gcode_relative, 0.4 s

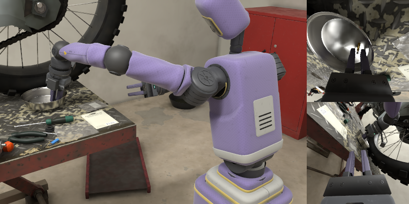R 349 241 49, 13 99 -1, 42 -5 91, 15. L 457 474 30, 21 16 -97, -76 -60 -26, 12. Camera -538 761 447, 75 -52 -39, -56 -83 2

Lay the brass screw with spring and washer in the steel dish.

T2 G91 G1 X-8.9 Y-6.8 Z32.9 A0.0 B0.0 C0.0 S12.1
